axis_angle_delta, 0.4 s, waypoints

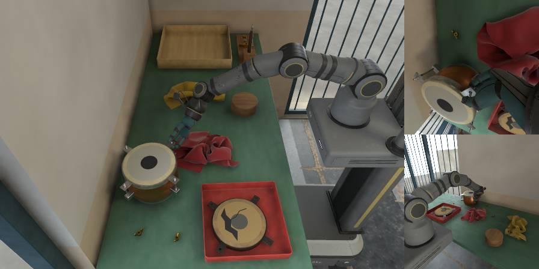R 706 112 151, 59 80 -8, -3 -7 -100, 11, tips 13 27 104, 18 51 104, 3 51 104. Base. Camera 582 821 945, 1 -69 -73, -100 -1 0

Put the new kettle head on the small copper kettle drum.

position: -2.6 -3.6 0.5; rotation: -0.70 0.71 -0.01 8.8; gripper: 3.5; thumb: 0.0 -0.8 0.0; index: 0.0 1.6 0.2; middle: 0.1 1.2 0.1
base: 0.0 0.0 0.0
